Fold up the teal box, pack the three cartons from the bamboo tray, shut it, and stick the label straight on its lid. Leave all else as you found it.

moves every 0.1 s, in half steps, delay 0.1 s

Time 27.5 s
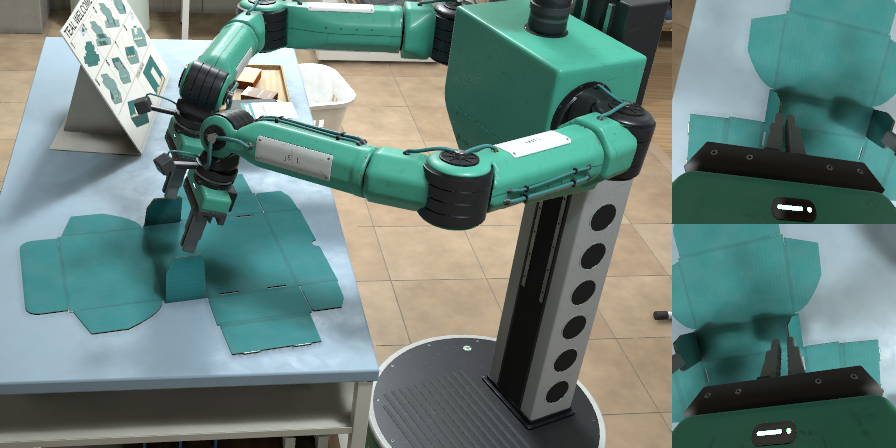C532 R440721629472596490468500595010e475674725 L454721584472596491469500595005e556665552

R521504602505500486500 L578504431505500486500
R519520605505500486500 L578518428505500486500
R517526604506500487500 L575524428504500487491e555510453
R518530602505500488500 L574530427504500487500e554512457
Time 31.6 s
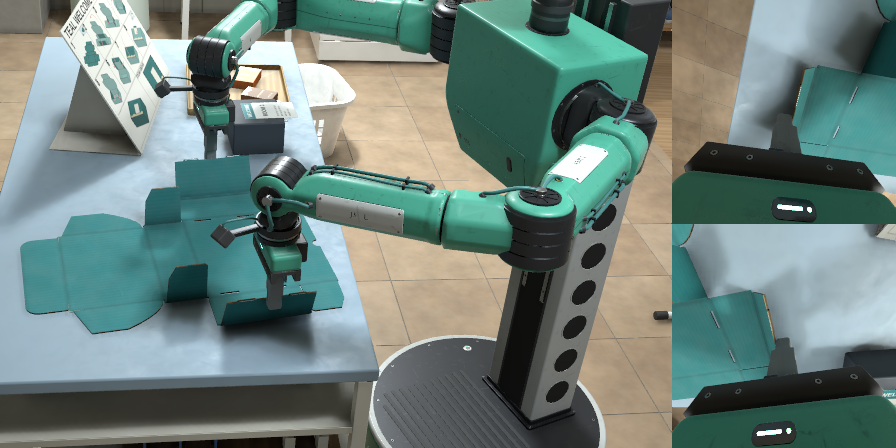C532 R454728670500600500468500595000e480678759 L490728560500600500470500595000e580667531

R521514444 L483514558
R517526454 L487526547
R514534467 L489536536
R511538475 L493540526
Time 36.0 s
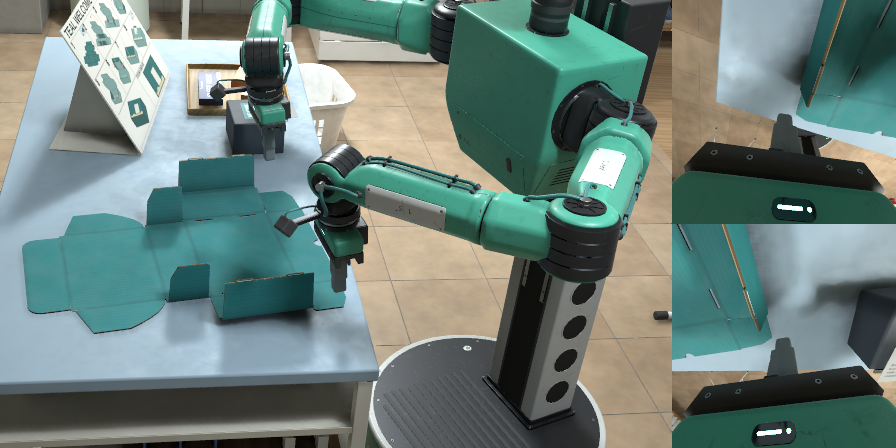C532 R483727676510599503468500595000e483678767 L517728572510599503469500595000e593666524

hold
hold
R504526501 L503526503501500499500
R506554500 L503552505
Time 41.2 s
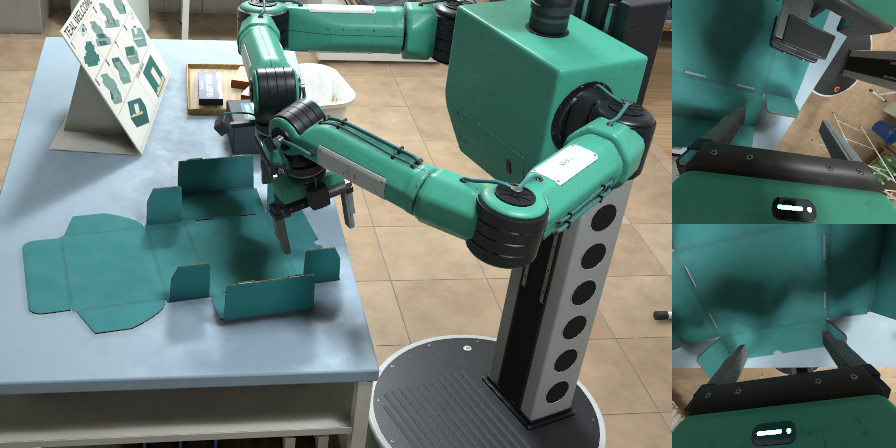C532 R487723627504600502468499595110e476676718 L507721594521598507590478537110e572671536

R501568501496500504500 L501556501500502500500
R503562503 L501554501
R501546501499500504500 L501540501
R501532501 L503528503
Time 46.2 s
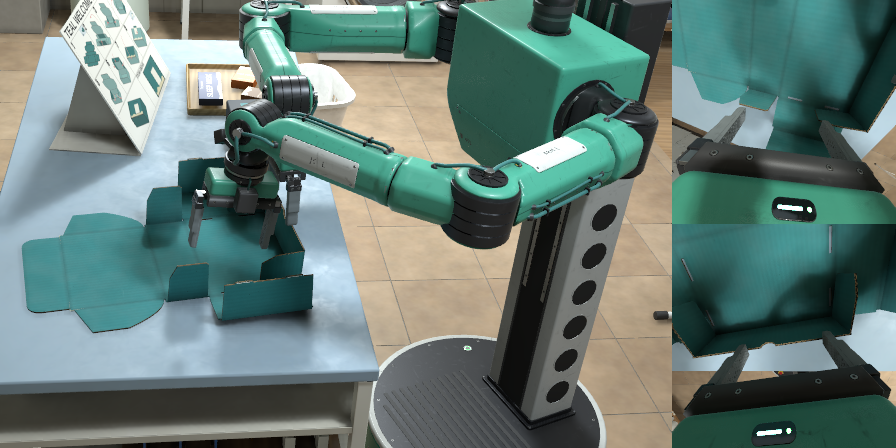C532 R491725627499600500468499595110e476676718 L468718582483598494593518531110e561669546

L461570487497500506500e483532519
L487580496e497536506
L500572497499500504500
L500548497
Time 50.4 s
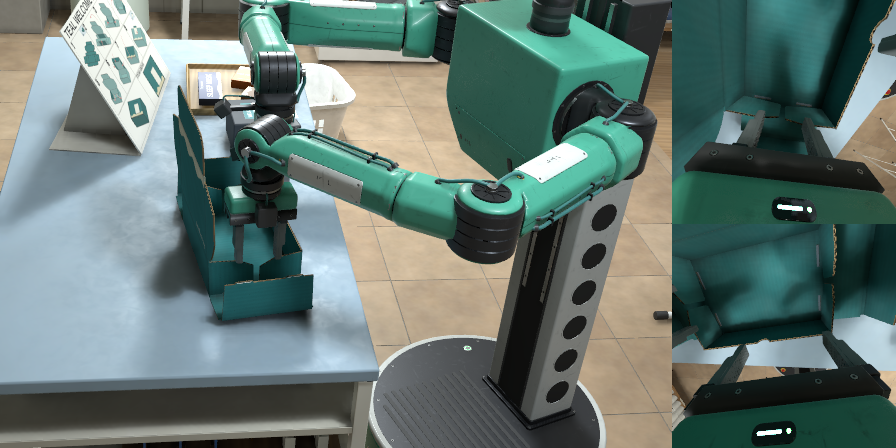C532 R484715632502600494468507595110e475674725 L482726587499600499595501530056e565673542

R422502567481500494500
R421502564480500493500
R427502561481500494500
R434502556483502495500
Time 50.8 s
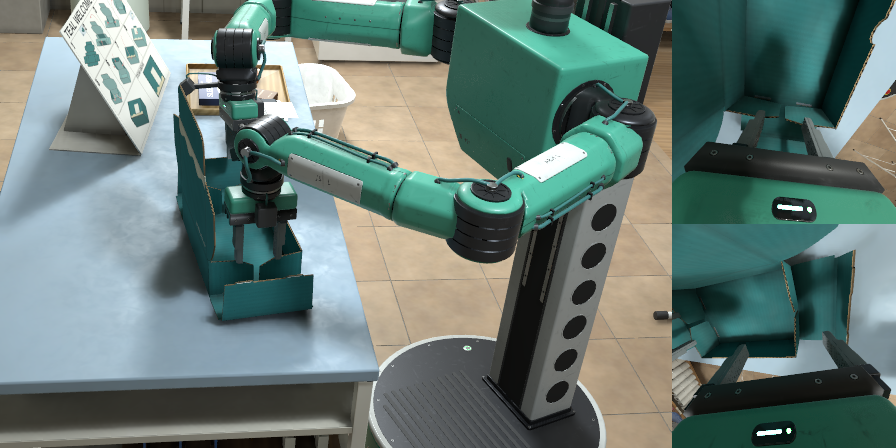C532 R468715646507597479469523592110e477678746 L482727587499600499595501530055e565673542

R449502542487502496500
R466502529491500498500
R482500514
R495500503
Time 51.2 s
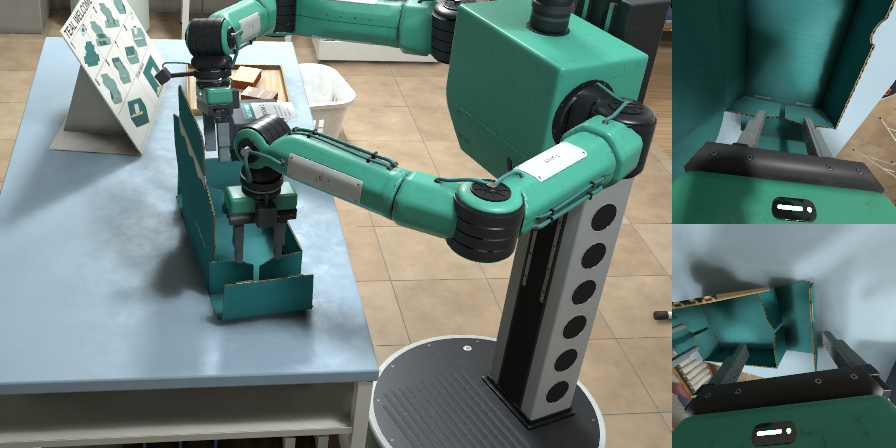C532 R458716655510595470470531590110e480681757 L482727587499600499595501530055e565673542

hold
hold
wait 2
R498502496
Re498494496
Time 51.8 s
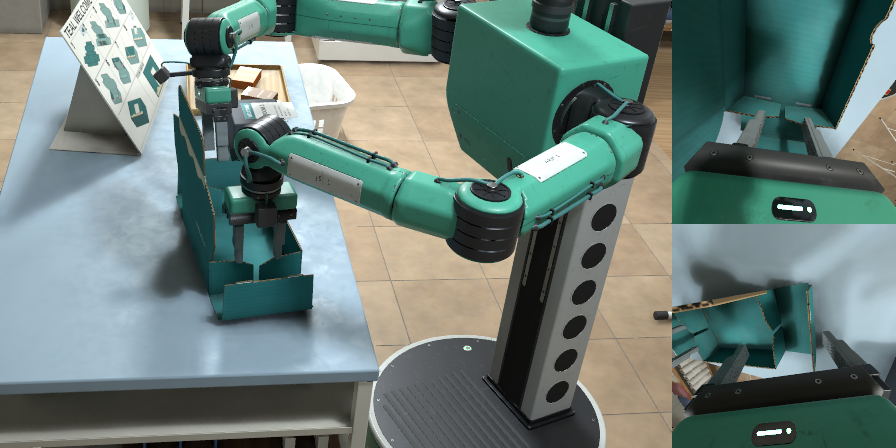C532 R458716655510595470470531590110e480681758 L482727587499600499595501530055e565673542

hold
hold
hold
R503522494
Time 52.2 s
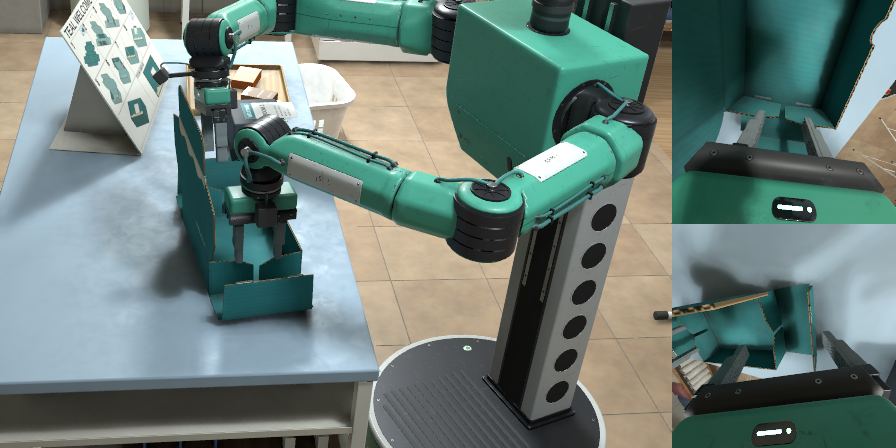C532 R458716654509595470470531590110e480680758 L482727587499600499595501530055e565673542

R505548491499500499500
R506576487497500497500
R506588487
R505576488499500499500
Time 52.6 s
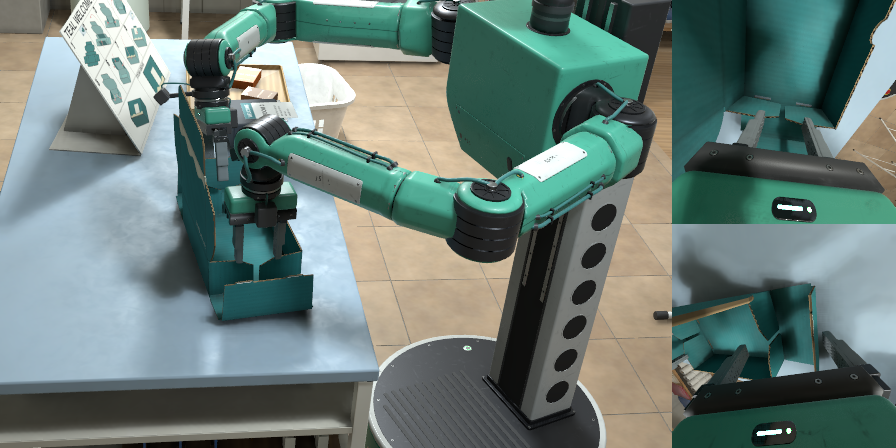C532 R459728652511595469470533590110e480684758 L482727587499600499595501530055e565673542

R505550491497502500500
R504524490497502500500
R505504488
R506480484
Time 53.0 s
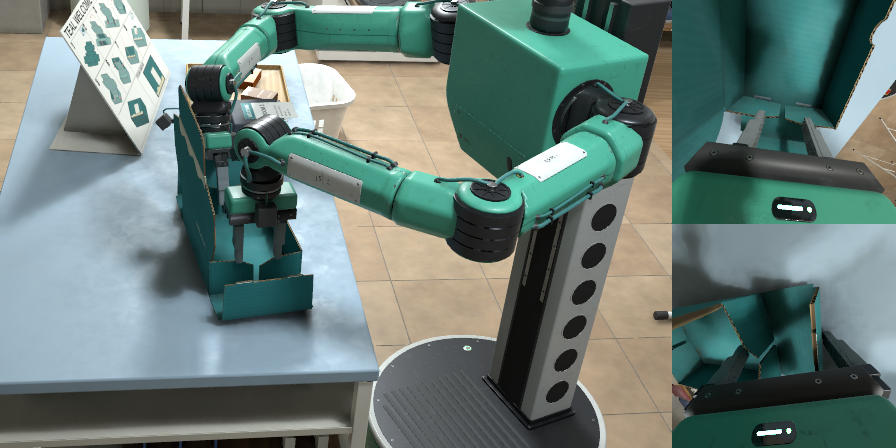C532 R459737650511594468471534589110e481690757 L482727587499600499595501530055e565673542

R506462481500500500496
R509454475
R511456470499498499492
R511460467494498497500
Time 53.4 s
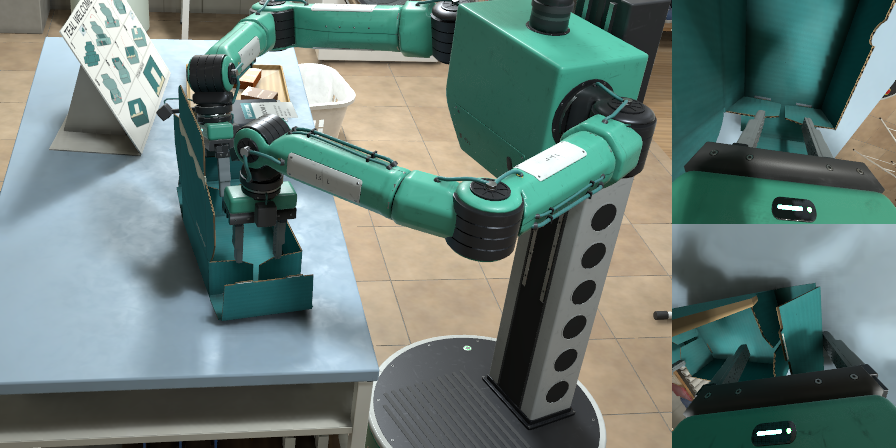C532 R460730647511594468471533590100e480687754 L482726587499600499595501530055e565673542

R509464465490500496491
R511470467486500495500 L500520497501500499500
R511474467481500494497
R511480467478500494500
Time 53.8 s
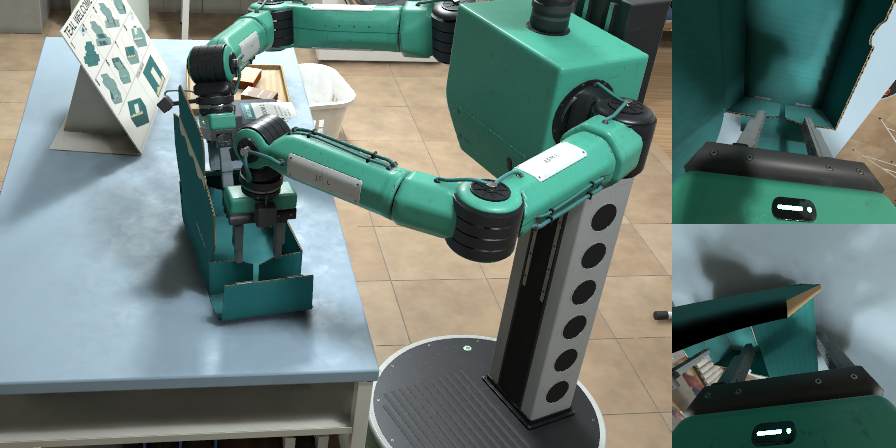C532 R463723641514591461471541587088e479686751 L482726587499600499595501530055e565673542

R511488470481500494485e501510501
R505494486481500494500
R499500504481500494488
R496504510
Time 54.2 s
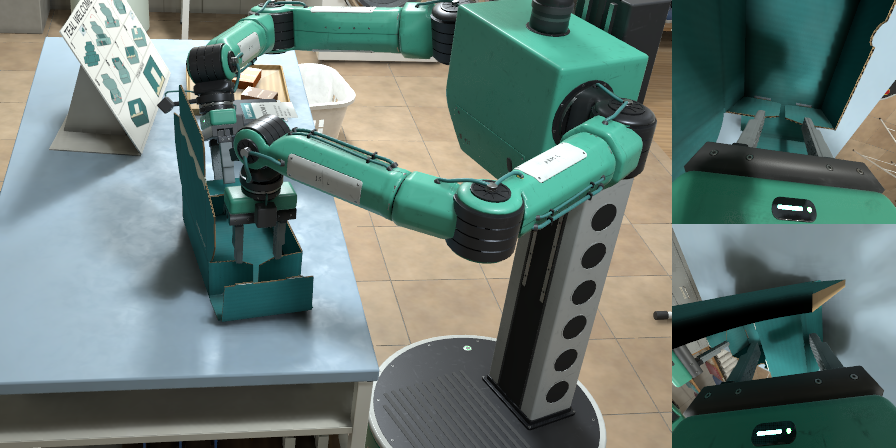C532 R464720637517584449474554580064e479688752 L482726587499600499595501530055e565673542

R498508509496500499500
L503522497
hold
R501500499
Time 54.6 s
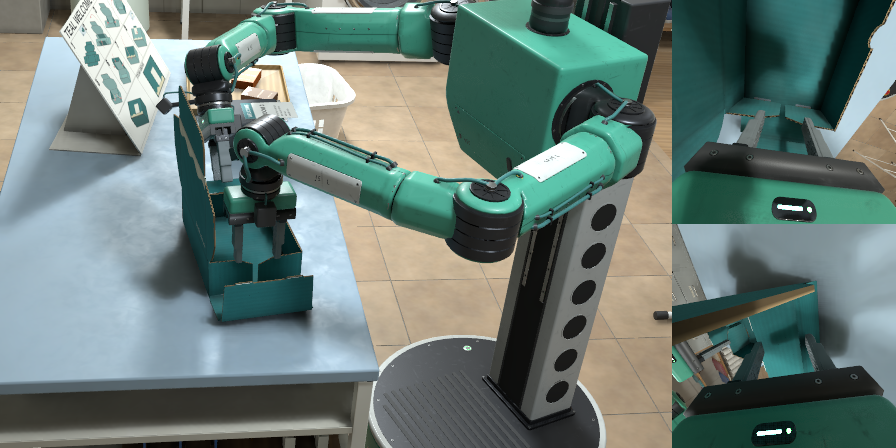C532 R463721639518582446474557578061e481691756 L482727587499600499595501530055e565673542

hold
R501500499503500500497
R503504494513500504500
R504510490525500509500
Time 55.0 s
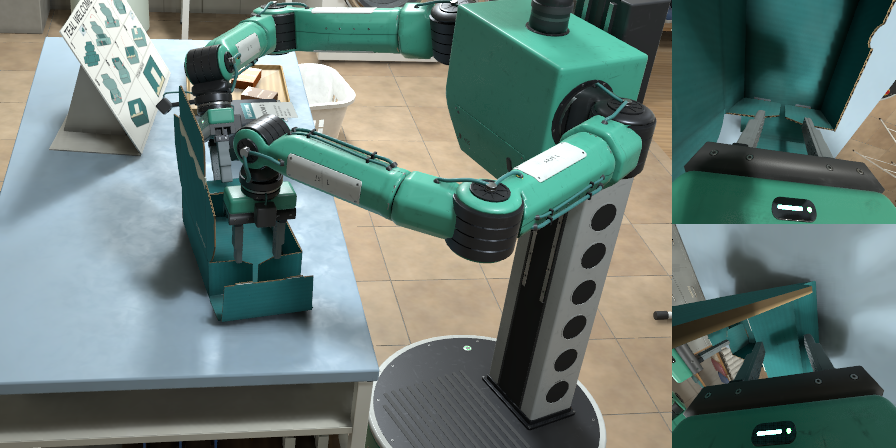C532 R463722639518583448474555579058e480690756 L482727587499600500595501530055e565673542

R504516490532502515500
R503522494535502521500
R503526497532502524500
R503528497525502526496
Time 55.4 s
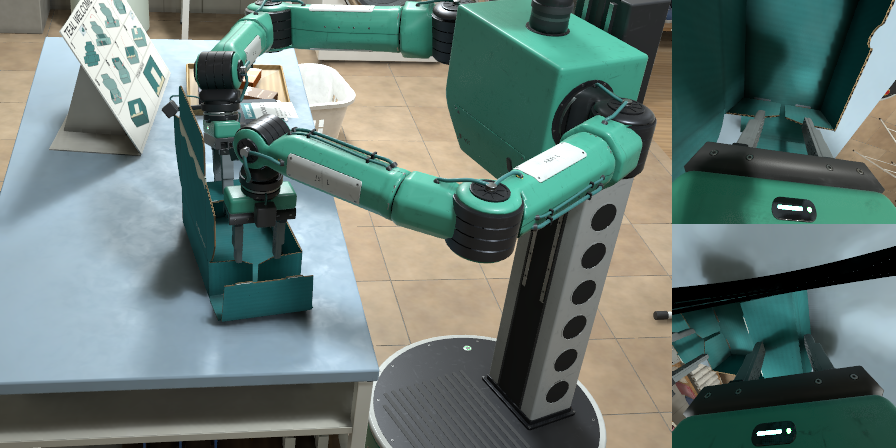C532 R464725638507594468469533590058e478685747 L482727587499600500595501530055e565673542

R501532499517502529500
R501534501513502533492
R500536503513504536500
R501538501513506536490
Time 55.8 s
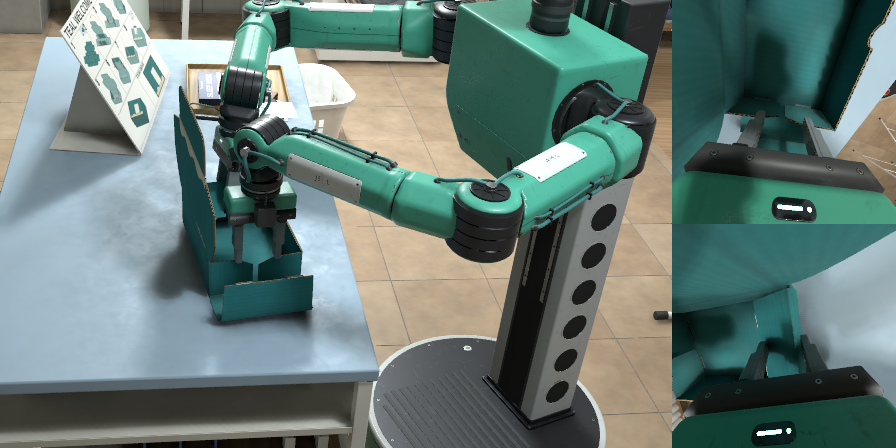C532 R463732638484597481466513593048e476682742 L482727587499600499595501530055e565673542

R497530506508506536500
R499526507500504533484
R498514511495504530500
R499510510491502525490
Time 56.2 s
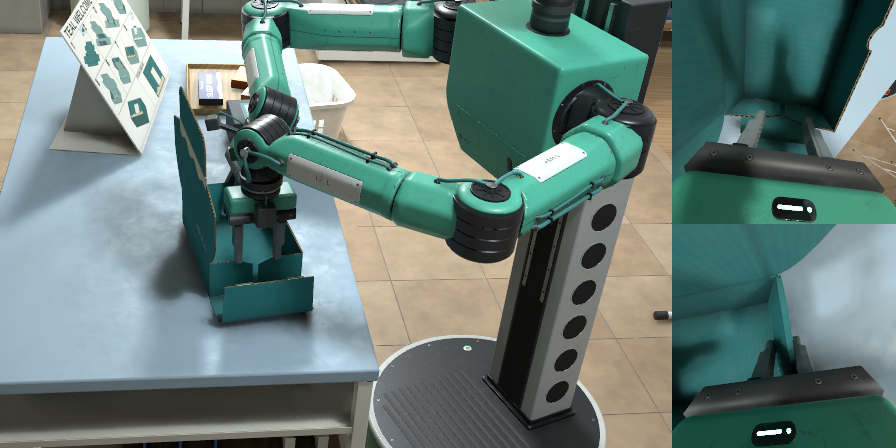C532 R463736640458590487469500595025e476682739 L482727587499600499595501530055e565673542

R496508513494500516490
R496506513496498510490
R498506511499500504492
R499506507500502500494
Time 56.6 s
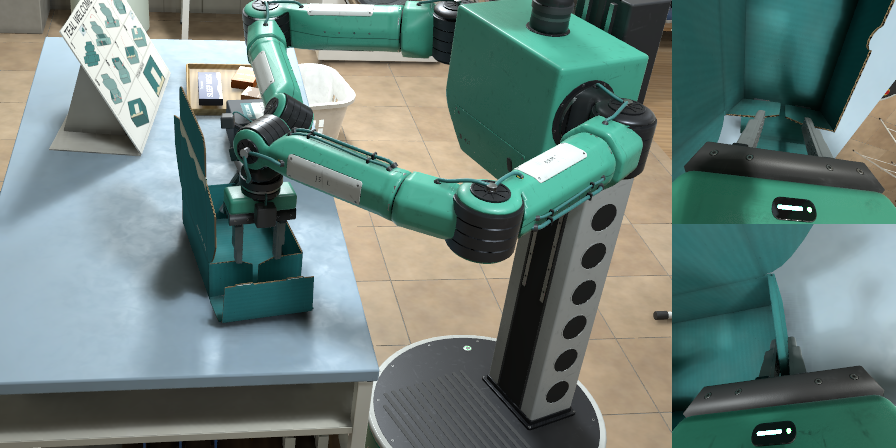C532 R462737642447583482468500595011e477684742 L482727587499600500595501530055e565673542

R499508507501502499494
R499510504501500499495
R499516504501500499495
R499524504501500499497
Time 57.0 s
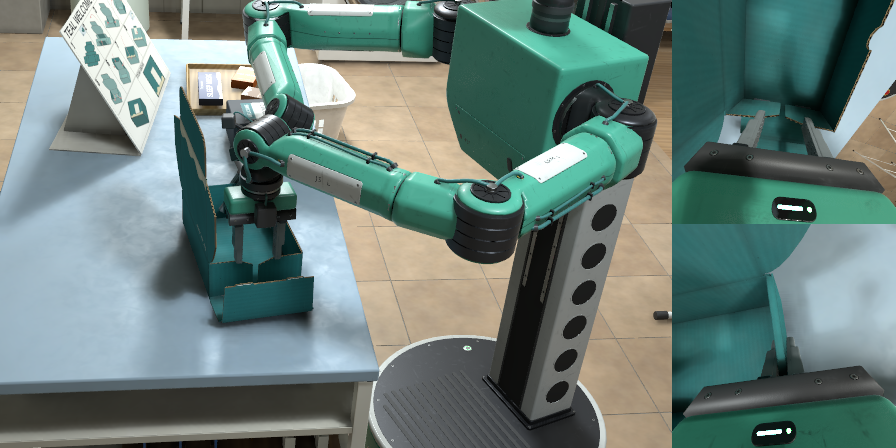C532 R462737642446583483469500595008e477684743 L482727587499600500595501530055e565673542

R499532504
R499540504
R500546506500500497507
R500548506
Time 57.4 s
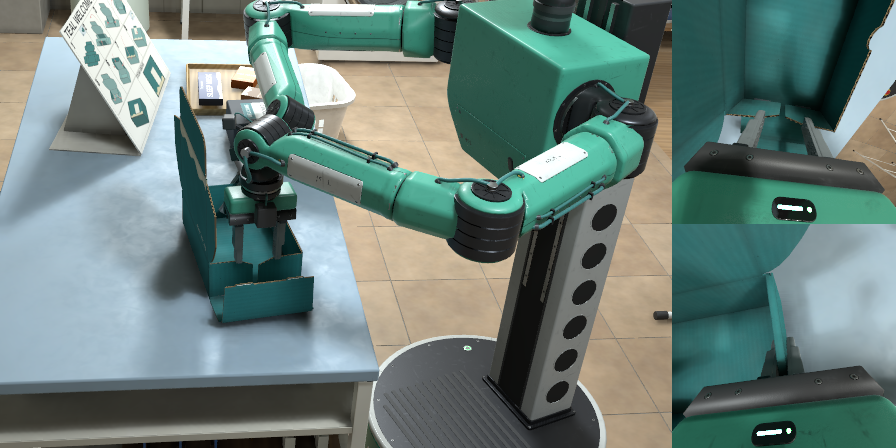C532 R462738642446583484469499595009e477684742 L482727587499600500595501530055e565673542

R497544506
R496538504 L501520499
R495520503 L501512499
R495504503 L501502499501496499509
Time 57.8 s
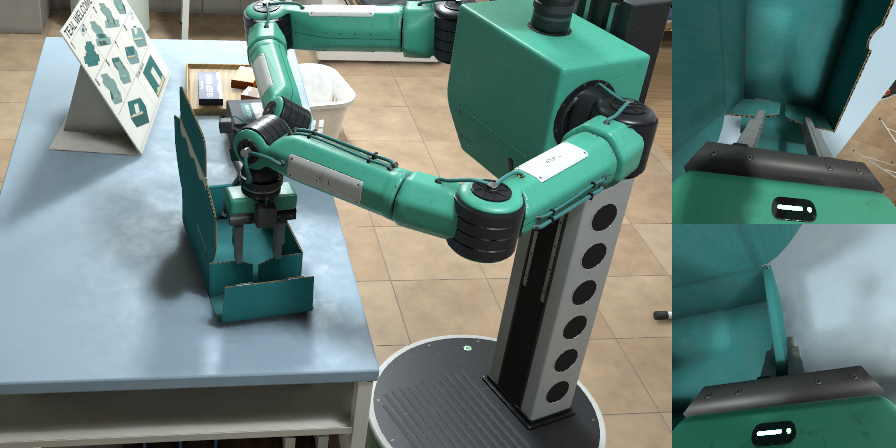C532 R463740642449585484469500595009e477685742 L482727587499600500595501530055e565673542

Re502504504 L501488499506476500500e504492496
R495508503 L501476499510452501519e509486492
Re500500503 L501462499513432501500e509490490
L503460494514420499518e513496488
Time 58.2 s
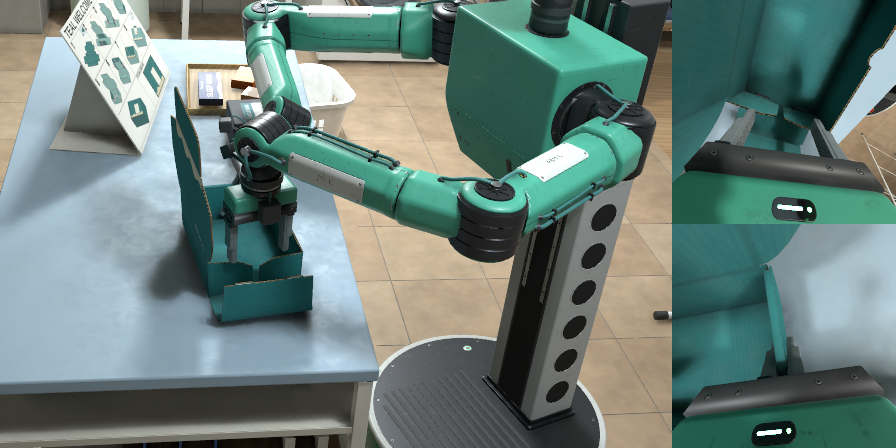C532 R462739642449584483469500595009e477685743 L482723587499600505586499552083e566671541

L502466486518416498500e520496483
L503478476521416495509
L502486467521418492500
L502494464521418489500
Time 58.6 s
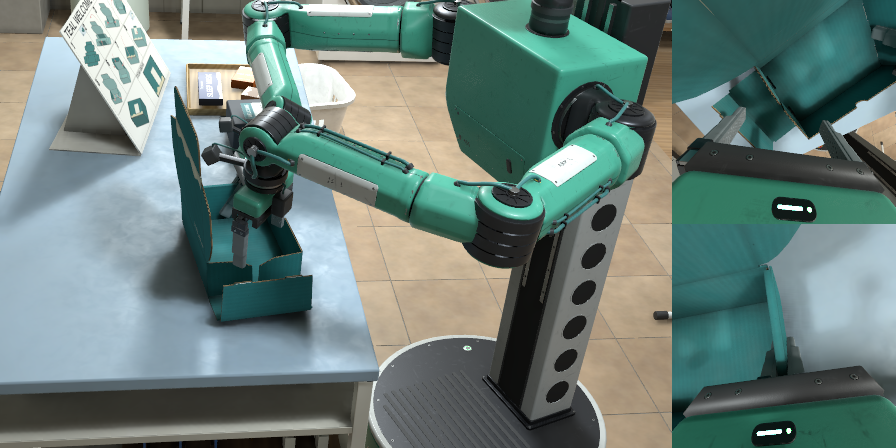C532 R462739642449584484469500595009e477684743 L483717583495599516539487591110e571671537

L502500467519422488500
L503502470519430488500e519508485
L503502476515446489500e513504488
L503500484511462491500e508504494
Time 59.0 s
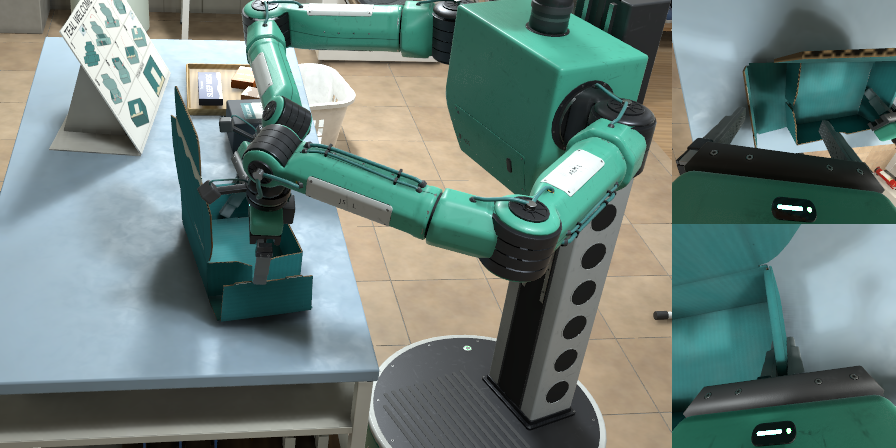C532 R462739642449584483469500595009e477684743 L483716575492596527485472595110e576673533

L503500494505480494500
hold
hold
hold
hold
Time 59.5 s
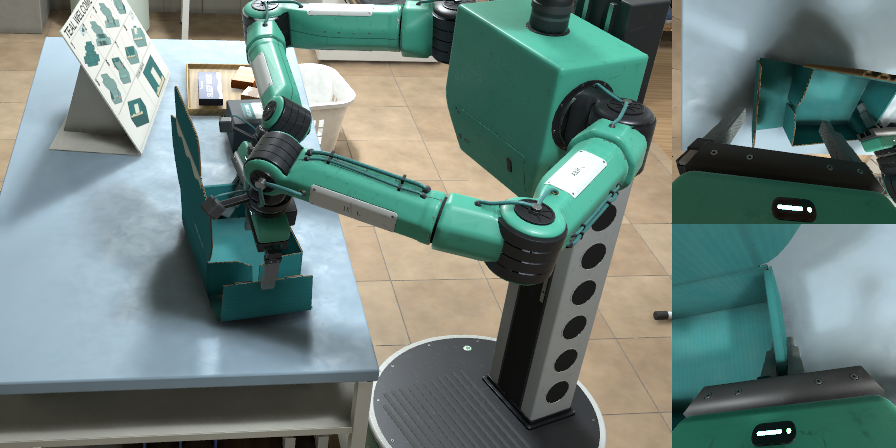C532 R462739642449584484469500595009e477683743 L483717574491595529472470591110e578673532

hold
L500498503
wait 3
R493510499 L500522506501500501500
R491512498 L500548508
R490512496 L499576510504500501500
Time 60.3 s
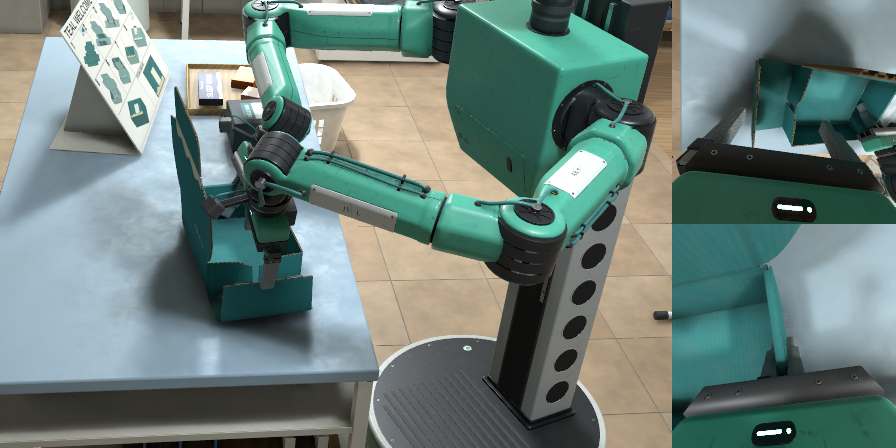C532 R462739642449584484469500595009e477683742 L483718574491595529472469591110e578674532

L496588510506500503500e500546503
L496576510e499538504
L498548509501500501500e496522504
L498524511
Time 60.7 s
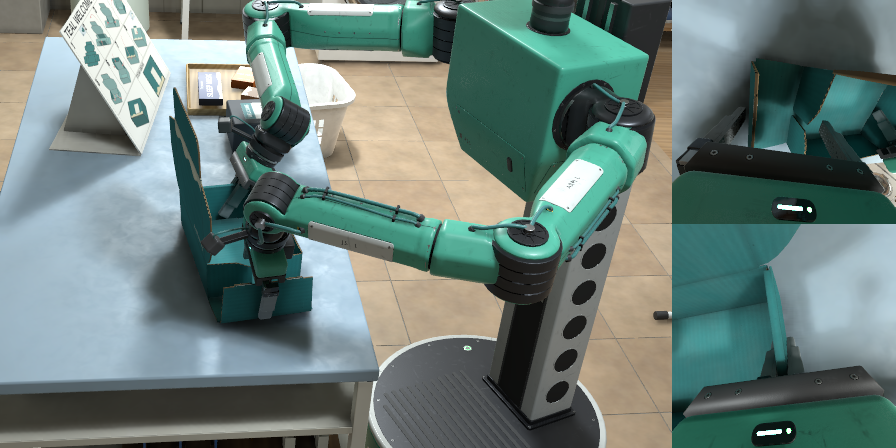C532 R462739642449584483469500595009e477683742 L483734577490594532472466590110e578683533

L496506513
L495480514
L495460517501500501496
L494452524
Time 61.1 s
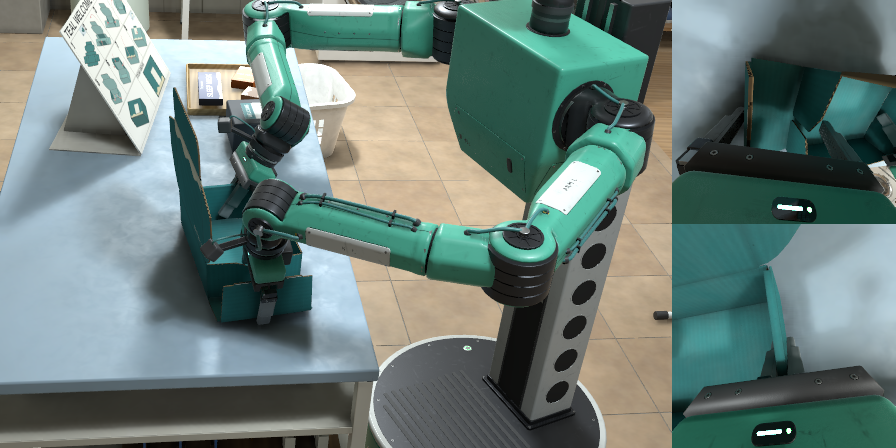C532 R462739642449584484469500595009e477684742 L482736578490594532472466590110e577683533

L492456530503502500492
L489460533504502501500
L491464535510500504491
L492470533516500503500
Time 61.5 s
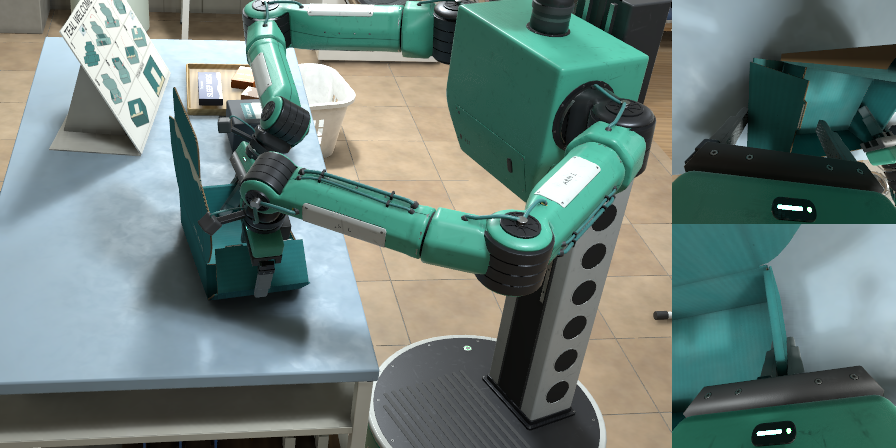C532 R462739642449584484469499595009e477684742 L481728582490594533473466590099e575680535

L492476530520500505497
L489482533520500507500
L490486532520500507485e497516503
L497492516519502506500e508514497
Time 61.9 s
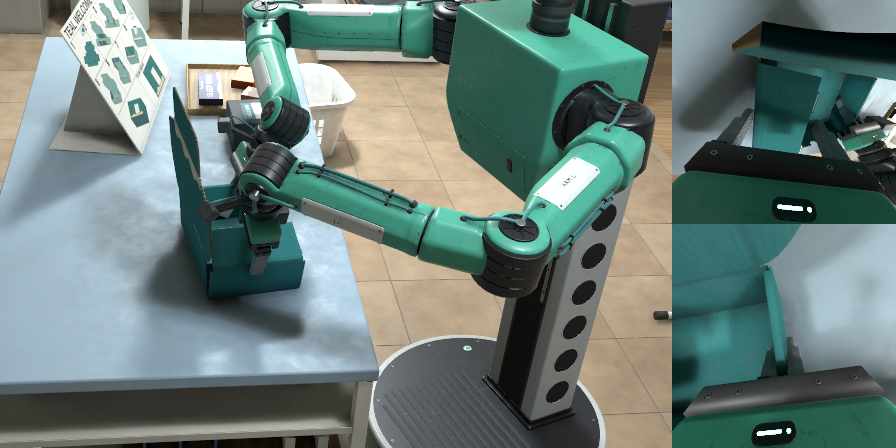C532 R462739642449584484469500595009e477684742 L479722590486588545474453585088e574682535

L503500494517500505488
L505506488513500504500
L504506493
L503504494
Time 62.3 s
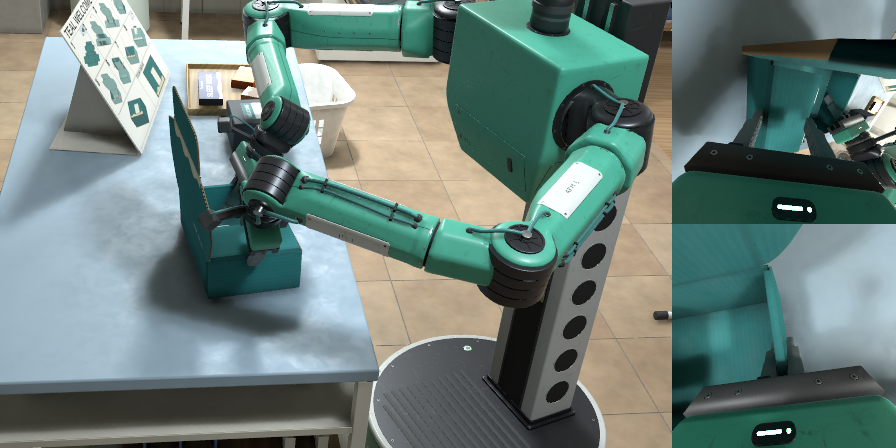C532 R462739642449584483469500595009e477683742 L478721590483582555476443579062e577685534

hold
hold
hold
R493518499499500504500 L497506500487498496497
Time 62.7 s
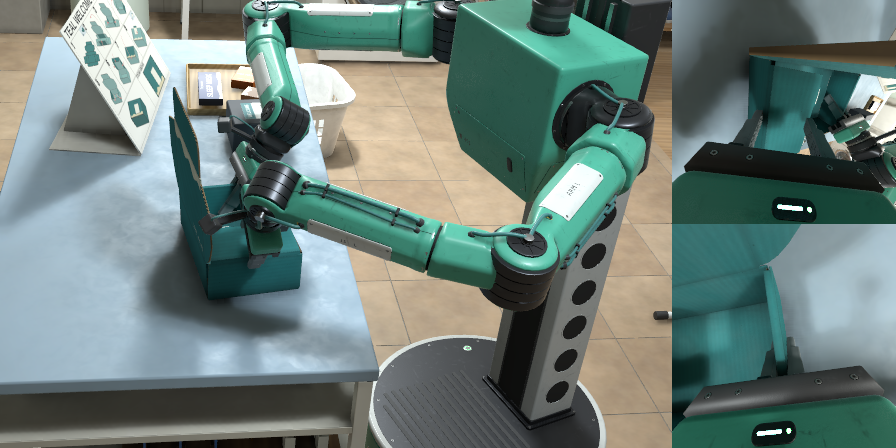C532 R462739642449584483469500595009e477683742 L479722589483582555477442578062e578686533

R490522496499498504500 L494512500473496492497
R490526496 L493516502464498492500
R491530498 L496522502459498495500
R491530498 L496528502459498501500
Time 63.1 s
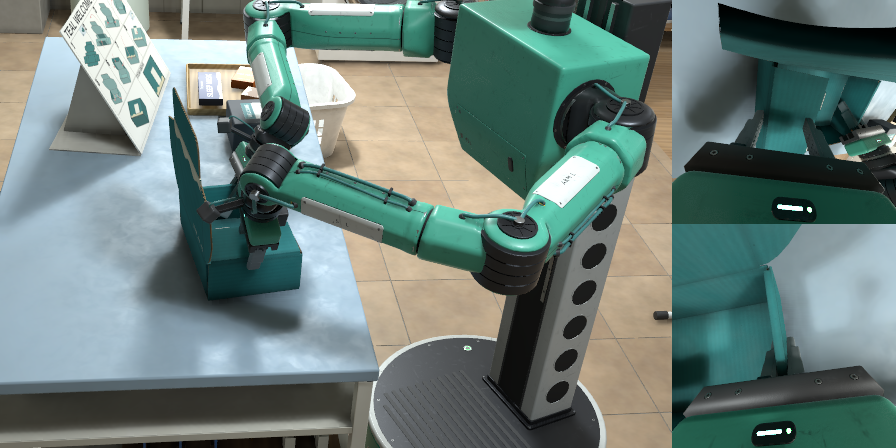C532 R462739642449584484469499595009e477684742 L478724590486592537473460588059e574681535

L497530500465498506496
L499534499470498513500
L500536497471496517493e503486497
Re503520500 L500534494469494520500e503488497
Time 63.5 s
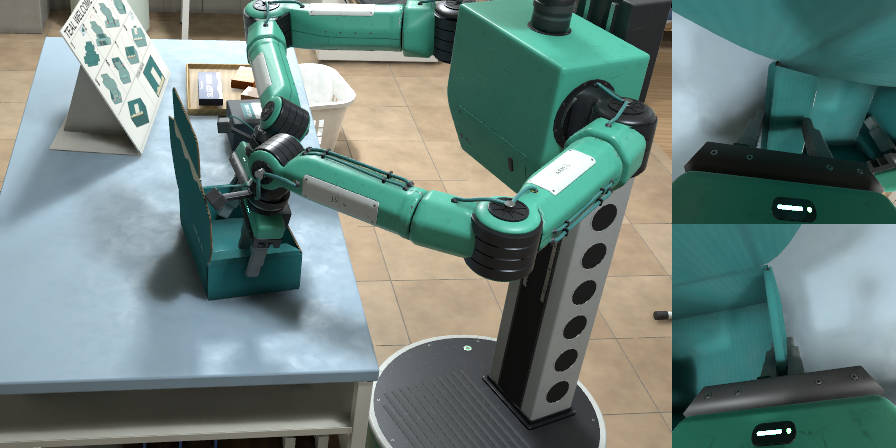C532 R462739642449584484469499595009e477684742 L478731589479597512473482595049e571677537

L500534494466494523489e500492500
L500528492472494526500
L501526493479494527490
L502514486486496528490
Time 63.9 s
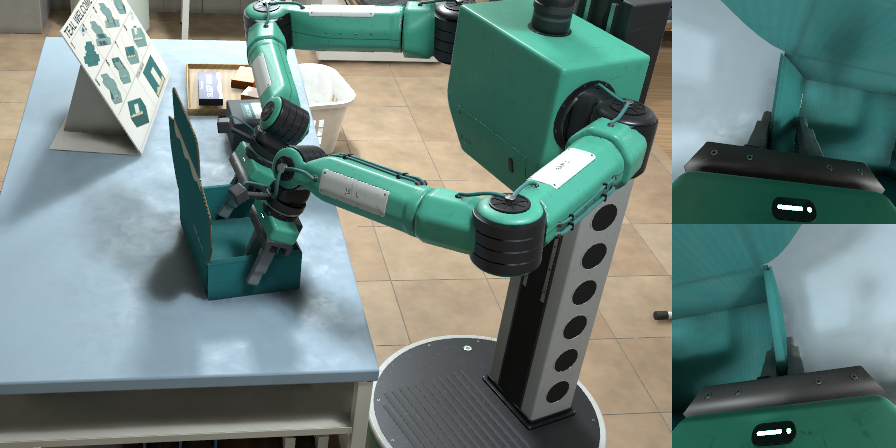C532 R462739642449584484469499595009e477684742 L479736588464593491471498596038e572675537

L504508487491500525490
L503506484495500517490
L503506484496500510490
L502506486499500504490
